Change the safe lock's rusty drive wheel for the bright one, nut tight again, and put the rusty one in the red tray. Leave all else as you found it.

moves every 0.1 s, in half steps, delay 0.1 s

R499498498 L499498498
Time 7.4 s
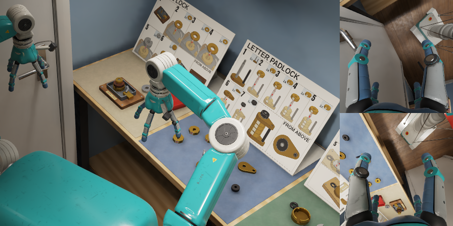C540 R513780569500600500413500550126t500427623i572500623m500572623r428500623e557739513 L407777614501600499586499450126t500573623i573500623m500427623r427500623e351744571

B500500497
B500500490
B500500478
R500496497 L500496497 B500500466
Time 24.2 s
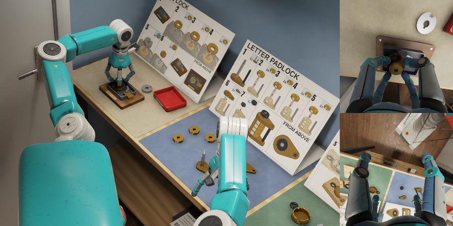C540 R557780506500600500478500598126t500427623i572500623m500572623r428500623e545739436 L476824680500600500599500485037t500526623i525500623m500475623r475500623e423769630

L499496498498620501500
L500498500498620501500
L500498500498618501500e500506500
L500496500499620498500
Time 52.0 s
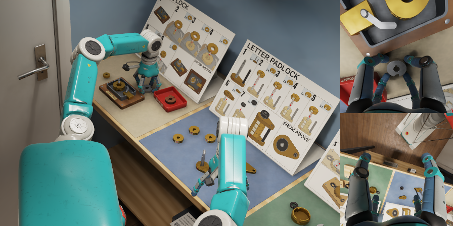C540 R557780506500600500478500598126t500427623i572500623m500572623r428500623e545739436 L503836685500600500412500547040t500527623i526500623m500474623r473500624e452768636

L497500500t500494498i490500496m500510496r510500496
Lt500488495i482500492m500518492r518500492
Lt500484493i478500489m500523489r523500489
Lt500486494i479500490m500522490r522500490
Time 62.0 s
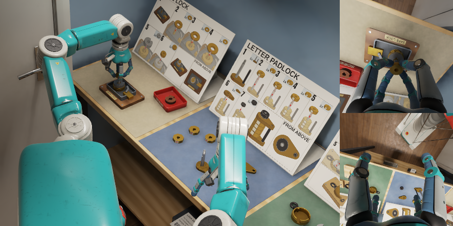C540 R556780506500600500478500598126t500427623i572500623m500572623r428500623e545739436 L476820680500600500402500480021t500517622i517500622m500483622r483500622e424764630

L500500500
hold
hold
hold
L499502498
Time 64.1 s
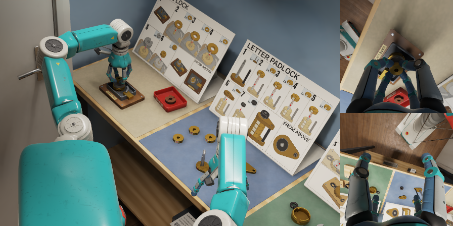C540 R556779506500600500478500598126t500427623i572500623m500572623r428500623e545739436 L476824680500600500470500596019t500517621i517500621m500484622r484500621e424765630

L499498498498620501500
L500498500498618501500e500504500
L500498500500620500500
L497498500500620500500
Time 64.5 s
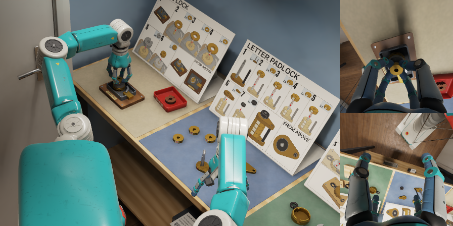C540 R556780506500600500478500598126t500427623i572500623m500572623r428500623e545739436 L476824680500600500556500583019t500517621i517500621m500484622r484500621e424766630

L498498501500620500500e498504501
L498498501498620501500
L498498501498618501500
L498498501500620500500e498506501
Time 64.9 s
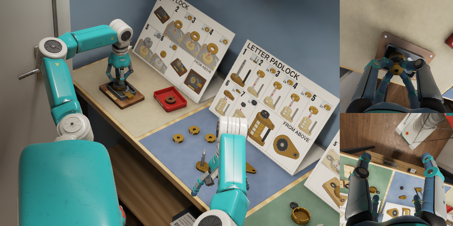C540 R556780506500600500478500598126t500427623i572500623m500572623r428500623e545739436 L476824680500600500600500508019t500517621i517500621m500484622r483500621e424766630

L498498501500620500500
L498498501498620501500
L498498501498620501500
L498498501497622500500e500504500
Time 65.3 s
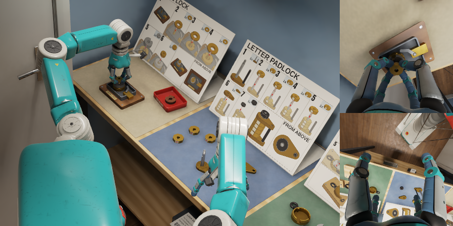C540 R557780506500600500478500598126t500427623i572500623m500572623r428500623e545739436 L476824680500600500568500427019t500517621i517500621m500484622r483500621e424766630

L498498501499620498500
L500500500500620500500t500474482i464500471m500537469r536500471
L500500500500618500500t500490495i485500493m500516492r515500493e503502503
L500500500498604501500t500501500i501500500m500500501r500500501
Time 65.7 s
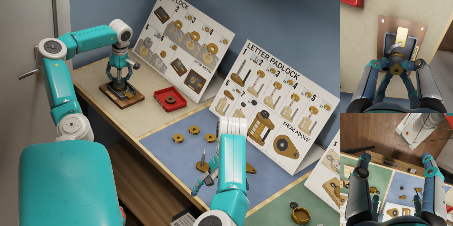C540 R556779506500600500478500598126t500427623i572500623m500572623r428500623e545739436 L476824680500600500486500401020t500517621i517500621m500483622r483500622e423767630

L498498501498522501500t500502500i502500500m500498500r499500500
L499498498500432500500t500502500i503500500m500497500r498500500e500500500
L499498498502388499500t500503499i503500499m500497499r497500499
L499496498502380499500
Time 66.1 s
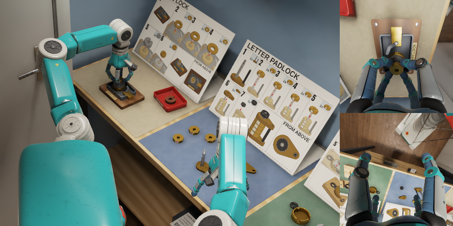C540 R557780506500600500478500598126t500427623i572500623m500572623r428500623e545739436 L476824680500600500512500401027t500521622i520500622m500480622r479500623e423767630

L499496498500378500500i501500500e500502500
L500496500500382500500t500501501i502500501m500496500r497500500
L498496501502380499500t500502502i503500502m500496501r497500501
L497498500502380499500i503500501r497500501
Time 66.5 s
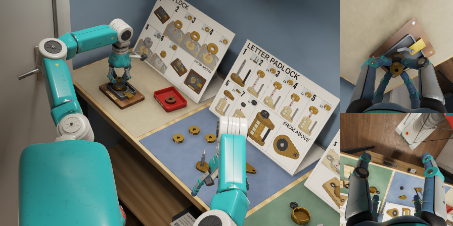C540 R557780506500600500478500598126t500427623i572500623m500572623r428500623e545739436 L476823680500600500585500448033t500523622i523500622m500477622r477500622e423766630

L499498498502380499500t500502501m500498501e498504501
L500498500500380500500i502500500
L500498500500380500500t500501500m500499500r499500500
L497498500501380502500t500501500
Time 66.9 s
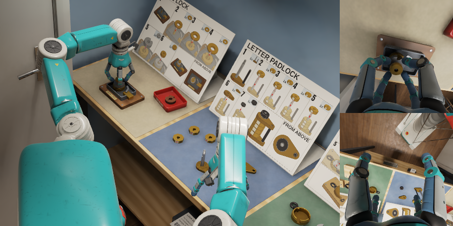C540 R557780506500600500478500598126t500427623i572500623m500572623r428500623e545739436 L476824680500600500594500535036t500525623i525500623m500475623r475500623e424766630

L499496498503382500500
L499496498502382499500e497504500
L499498498502380499500
L500498500502380499500
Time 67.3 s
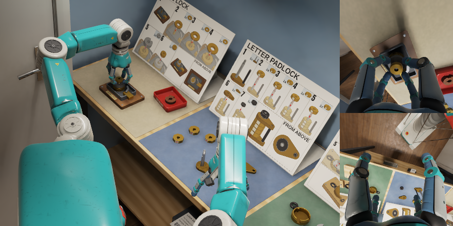C540 R557780506500600500478500598126t500427623i572500623m500572623r428500623e545739436 L476823680500600500532500595037t500526623i525500623m500475623r475500623e423766630

L500498500500382500500
L500498500502380499500
L498498501502380499500e500500500
L497496500500380500500
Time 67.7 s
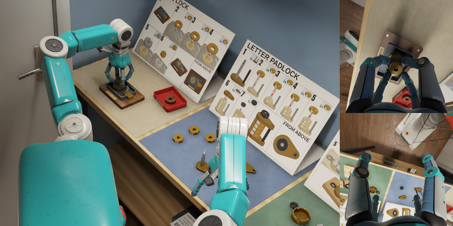C540 R557780506500600500478500598126t500427623i572500623m500572623r428500623e545739436 L476824680500600500447500585037t500526623i525500623m500475623r475500623e424765630

L499496498500380500500
L499498498502380499500t500496500i497500500m500504500r503500500e501498502
L500498500502380499500t500495500i491500500r504500500
L497498500500388500500i496500500m500504500
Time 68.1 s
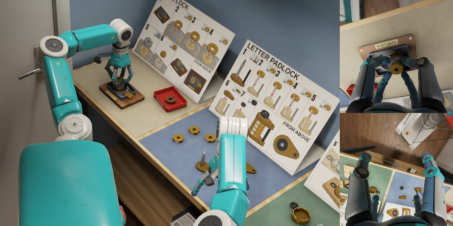C540 R556779506500600500478500598126t500427623i572500623m500572623r428500623e545739436 L476823680500600500401500511032t500523623i523500623m500477623r477500623e424764630

L499498498500430500500t500495500i496500500m500505500r504500500
Lt500495500i496500500r504500500
L498498501500496500500m500505500r504500500
Lt500499500i499500500m500501500r501500500
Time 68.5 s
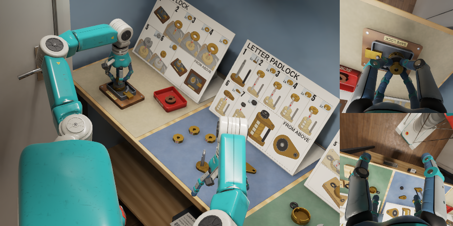C540 R556780506500600500478500598126t500427623i572500623m500572623r428500623e545739436 L476823680500600500402500479024t500519624i519500624m500481623r481500623e424764630

L500498500t500485492i479500488m500521488r520500489
L500498500500508500500t500474482i465500473m500535473r534500475
L500498500500550500500t500473481i464500471m500536472r535500473e497506500
L500496500500594500500i465500473m500534474r533500475
L500496500500616500500t500475483i466500475m500533475r532500476
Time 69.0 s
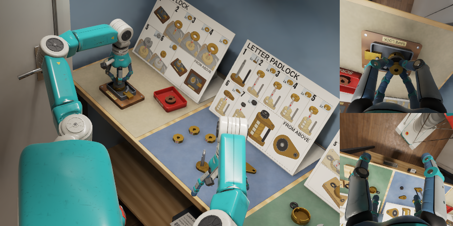C540 R556780506500600500478500598126t500427623i572500623m500572623r428500623e545739436 L476824680500600500400500504020t500517622i517500622m500483622r483500621e424764630

L500496500500620500500t500472480i463500469m500537469r536500471e498506501
L500496500497620500500t500470477i461500465m500539465r538500467
L499496498497620500500t500472480i463500469m500537470r536500471
L499496498500620500500t500475483i466500474m500534474r532500476
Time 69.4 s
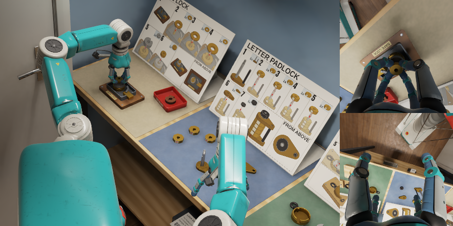C540 R556780506500600500478500598126t500427623i572500623m500572623r428500623e545739436 L476824680500600499441500580020t500516622i517500622m500483622r483500621e424765630

L499496498500620500500t500479486i470500479m500530479r528500481e498504501
L499496498498620501500
L499496498498620501500t500478486
L499496498500618500500t500477485i468500477m500531478r530500479e498504501
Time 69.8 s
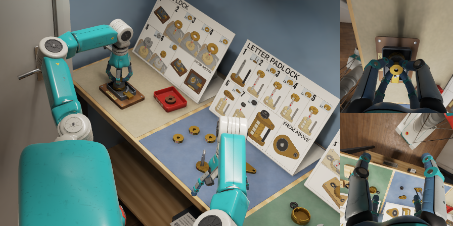C540 R557780506500600500478500598126t500427623i572500623m500572623r428500623e545739436 L476824680500600500526500597020t500517622i517500622m500483622r483500622e424765630

L497496500500620500500t500476485i467500476m500532477r531500478
L497496500500620500500
L497496500498620501500e498506501
L498496501498620501500
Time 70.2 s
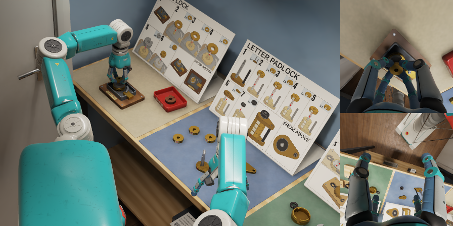C540 R557780506500600500478500598126t500427623i572500623m500572623r428500623e545739436 L476824680500600501592500540020t500517622i517500622m500483622r483500621e423766630

L498496501497620500500t500475483i466500474m501534474r532500476
L498496501500620500500
L498496501500620500500t500472480i463500469m501537470r535500471e497506500
L498496501500620500500t500470477i460500464m501540465r538500466
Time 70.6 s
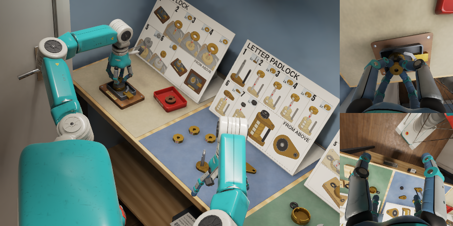C540 R557780506500600500478500598126t500427623i572500623m500572623r428500623e545739436 L476824680500600500589500454020t500517622i517500622m500483622r483500622e423767630

L498496501498620501500t500469475i459500461m501541462r540500463
L498496501498620501500i460500462r540500464
L498496501500620500500t500475483i466500474m501534474r533500475e498508501
L498496501500622500500t500491496i486500494m500514494r513500494
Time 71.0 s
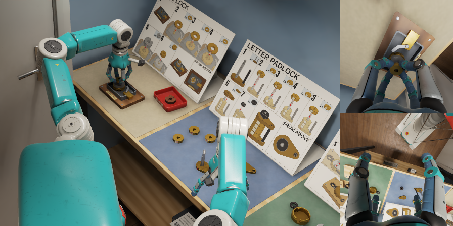C540 R557780506500600500478500598126t500427623i572500623m500572623r428500623e545739436 L476824680500600500519500402020t500517622i517500622m500483622r483500621e423767630

L498496501500604500500t500501500i501500500m500499500r499500500
L500496500500520500500t500502500i502500500m500498500r498500500
L500496500500430500500t500503500i503500500m500497500r497500500
L500498500500388500500t500503500i503500500m500497500r497500500e503498500
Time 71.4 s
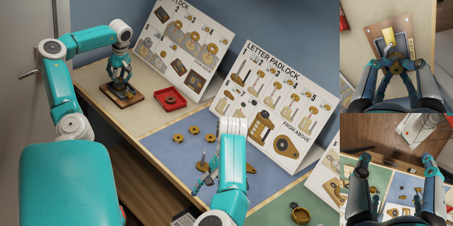C540 R556780506500600500478500598126t500427623i572500623m500572623r428500623e545739436 L476824680500600500480500402025t500520622i519500622m500481622r480500622e423767630

L499498498500380500500t500505500i505500500m500495500r495500500
L497498500502380499500r495500500
L497498500502380499500m500496501r497500501e497502500
L499498498502380499500i502500501r498500501
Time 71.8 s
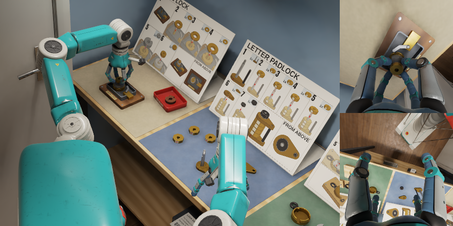C540 R557780506500600500478500598126t500427623i572500623m500572623r428500623e545739436 L476824680500600500564500423035t500525623i524500622m500477622r476500622e423767630

L500496500500380500500t500501501
L499498498500380500500
L499498498502380499500e498504501
L497498500503380500500
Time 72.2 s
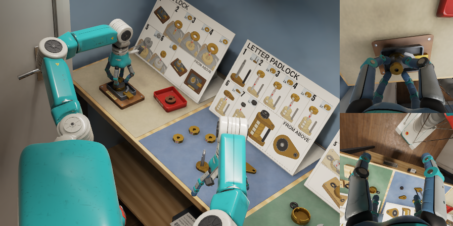C540 R557780506500600500478500598126t500427623i572500623m500572623r428500623e545739436 L476824680500600500600500501037t500526623i525500623m500475623r474500623e423766630

L500496500502380499500
L500498500500382500500
L500498500500380500500
L499498498502380499500e501500502
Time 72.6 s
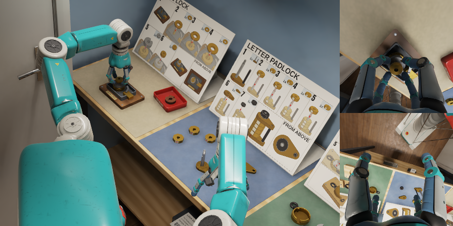C540 R557780506500600500478500598126t500427623i572500623m500572623r428500623e545739436 L476824680500600500561500579037t500526623i525500623m500475623r474500623e424765630

L499496498502382499500
L497496500502380499500
L498498501500380500500e501504502
L500498500500380500500
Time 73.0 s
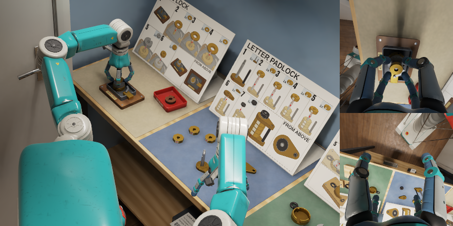C540 R557780506500600500478500598126t500427623i572500623m500572623r428500623e545739436 L476824680500600500477500597037t500526623i525500623m500475623r474500623e424765630

L500498500502382499500
L499498498503380500500
L499496498500378500500t500495500i495500500m500505500r504500500
L499498498500382500500t500494500r505500500e500502500
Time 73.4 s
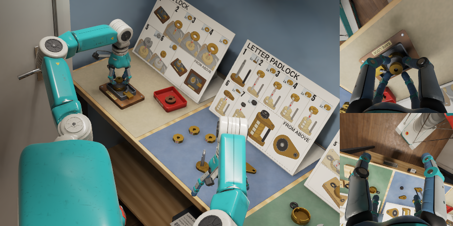C540 R556780506500600500478500598126t500427623i572500623m500572623r428500623e545739436 L476824680500600500409500542037t500526624i525500623m500475623r474500623e424764630

L500498500502390499500t500494500i494500500m500506500r505500500
L500496500502430499500t500494500i494500500m500506500r505500500
L497496500500476500500r505500500
Lt500490495i487500493m500513493r512500494
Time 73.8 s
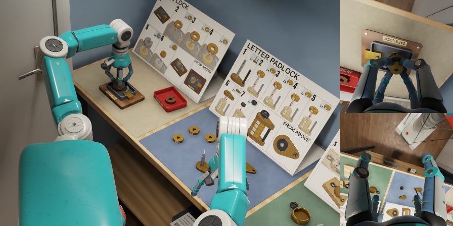C540 R556780506500600500478500598126t500427623i572500623m500572623r428500623e545739436 L476824680500600500402500480025t500519624i520500624m500481624r480500623e424764630

Lt500483490i476500485m500524485r523500486
L500498500500508500500t500485491i478500487m500522487r520500489
L500496500500550500500t500487492i481500489m500519489r517500491
L500496500499594498500t500484491i476500486m500523486r521500488
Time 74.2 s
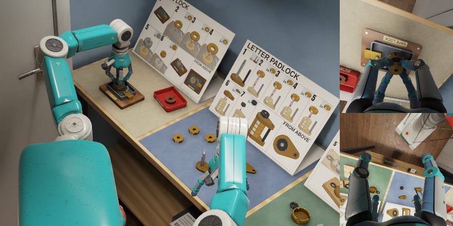C540 R557780506500600500478500598126t500427623i572500623m500572623r428500623e545739436 L476824680500600500401500486021t500518623i518500623m500483622r483500622e424764630

L500496500497614500500t500482490i474500484m500525484r523500486
L500496500500620500500t500480488i471500481m500528481r526500483e500508503
L500496500500620500500t500479487i471500480
L500496500500620500500r526500483
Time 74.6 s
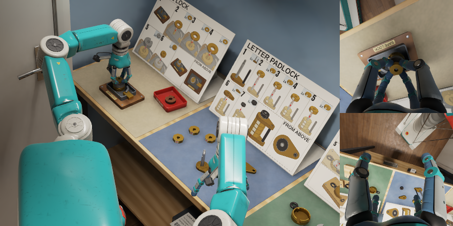C540 R557780506500600500478500598126t500427623i572500623m500572623r428500623e545739436 L476824680500600500424500566021t500517622i518500622m500483622r483500622e424765630

L500496500500618500500i470500479m500529480
L499496498500620500500t500477486i468500477m500532477r529500480
L499496498498620501500t500474482i464500471m500535471r533500474e498506501
L499496498498620501500t500475483i465500473m500535473r532500476
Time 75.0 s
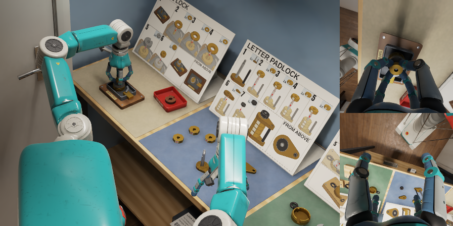C540 R557780506500600500478500598126t500427623i572500623m500572623r428500623e545739436 L476824680500600500504500600020t500517622i517500622m500483622r483500622e424765630

L499496498500620500500t500478486i469500478m500530478r528500481
L499496498500618500500m501531478
L499496498498620501500i468500477r529500480e497508500
L497496500498622501500
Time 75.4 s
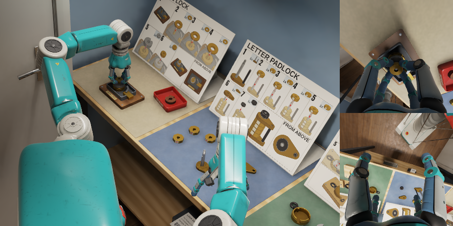C540 R557780506500600500478500598126t500427623i572500623m500572623r428500623e545739436 L476824680500600500580500560020t500517622i517500622m500483622r483500621e423766630

L497496500497620500500m501532477
L497496500500618500500m501532477
L498496501500620500500t500477486m501532477e497506500
L498496501498620501500m501532477
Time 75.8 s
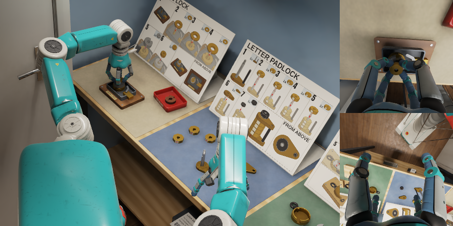C540 R557780506500600500478500598126t500427623i572500623m500572623r428500623e545739436 L476824680500600501597500475020t500517622i517500622m500483622r483500621e423767630

L498496501498620501500m501532477
L498496501498620501500t500475483i465500472m501535473r533500476
L498496501499620498500t500472480i462500467m501538468r536500471e501502502
L498496501500620500500t500477485i467500476m501532476r530500479
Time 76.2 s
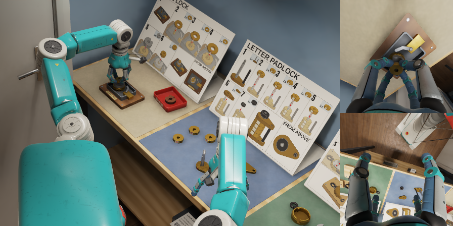C540 R557780506500600500478500598126t500427623i572500623m500572623r428500623e545739436 L476824680500600500541500409020t500517622i517500622m500483622r483500621e423767630

L498496501500620500500t500492496i487500494m500513494r512500494e498506501
L498496501498604501500t500501500i501500500m500499500r499500500
L498496501500520500500t500502500i502500500m500498500r498500500
L500496500500432500500t500503500i503500500m500497500r497500500
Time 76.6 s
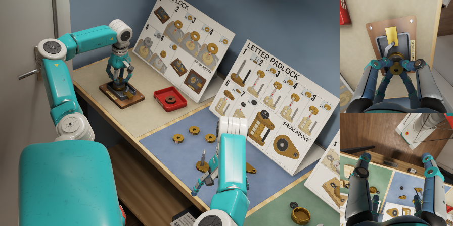C540 R556779506500600500478500598126t500427623i572500623m500572623r428500623e545739436 L476824680500600500467500406024t500519623i519500623m500482623r482500622e423767630

L500498500500390500500t500503500i503500500m500496500r497500500e500504500
L500498500500380500500t500505500i505500500m500494500r494500500
L499498498502380499500r495500500
L499498498503380500500m500496501r496500501
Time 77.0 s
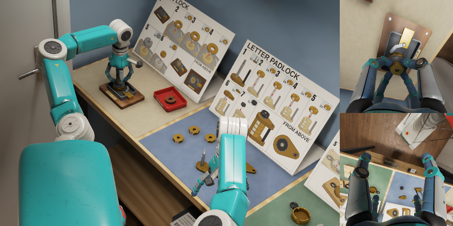C540 R557780506500600500478500598126t500427623i572500623m500572623r428500623e545739436 L477824680500600500544500410033t500524623i523500623m500477622r477500622e423767630

L499496498500380500500
L499496498502380499500e501500502
L499498498502380499500
L499498498502380499500
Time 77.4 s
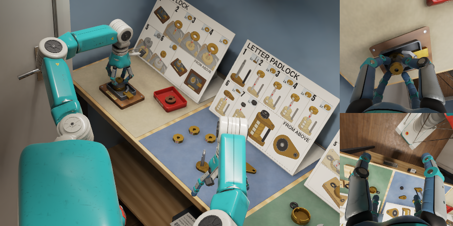C540 R557780506500600500478500598126t500427623i572500623m500572623r428500623e545739436 L476824680500600500598500479038t500525623i525500623m500474623r474500623e423766630

L500498500500380500500e503498500
L500498500500380500500
L498498501502380499500
L497498500503382500500e501500502
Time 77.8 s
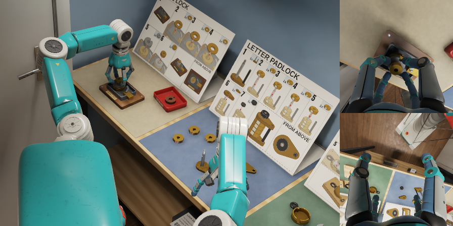C540 R557780506500600500478500598126t500427623i572500623m500572623r428500623e545739436 L476824680500600500577500563038t500525623i525500623m500474623r474500623e424765630

L499496498500380500500
L500496500502380499500
L500498500503380500500
L499498498500382500500e500502500
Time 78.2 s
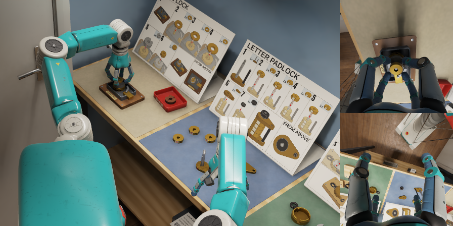C540 R557780506500600500478500598126t500427623i572500623m500572623r428500623e545739436 L476824680500600500499500600038t500525623i525500623m500474623r474500623e424765630

L499498498500380500500
L498498501502380499500
L499498498502380499500
L499496498502382499500t500497500i497500500m500505499r504500500e501500502
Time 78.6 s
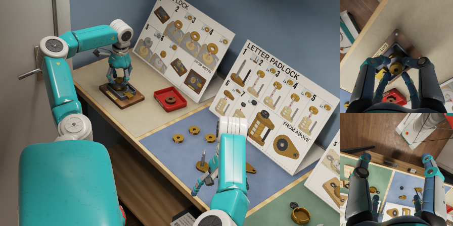C540 R557780506500600500478500598126t500427623i572500623m500572623r428500623e545739436 L476824680500600500421500562038t500525623i525500623m500474623r474500623e424764630

L498496501500380500500t500491500i496500500m500506499
L498498501500388500500t500496500m500505500r505500500
L499498498500430500500t500496500i496500500m500504500r505500500
Lt500501500i496500500m500504500r505500500
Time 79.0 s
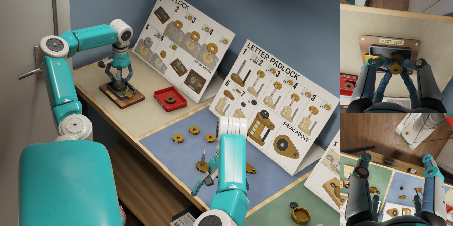C540 R557780506500600500478500598126t500427623i572500623m500572623r428500623e545739436 L476824680500600500401500484027t500520623i522500623m500479623r478500623e424764630

L500498500502496499500i496500500m500504500r505500500
L500498500t500499500i499500500m500501500r501500500
Lt500487494i483500491m500517491r517500491
L497498500500510500500t500477487i470500480m500530479r531500479
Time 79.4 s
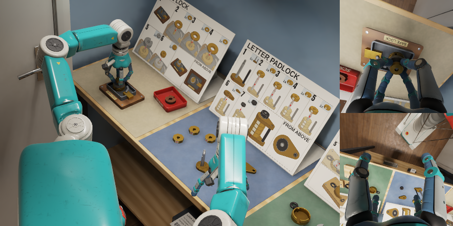C540 R557780506500600500478500598126t500427623i572500623m500572623r428500623e545739436 L476824680500600500402500479025t500520623i519500623m500481623r481500623e424764630

L498498501498550501500t500472481i463500470m500537469r538500469e498510501
L500496500498594501500t500474482i465500472m500536471r536500471
L500496500500616500500t500474482i464500472r536500471
L499496498500618500500t500472480i463500468m500537468r537500468
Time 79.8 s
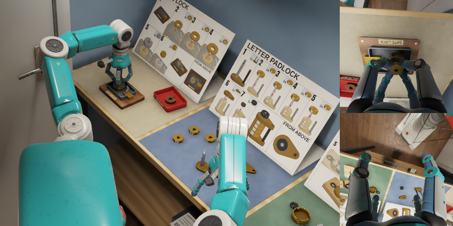C540 R556780506500600500478500598126t500427623i572500623m500572623r428500623e545739436 L476824680500600500403500526020t500517622i517500622m500484622r484500622e424765630

L499496498498620501500t500469476i460500462m500540462r540500462
L499496498498620501500
L499496498497620500500i460500463e498506501
L499494498499620498500
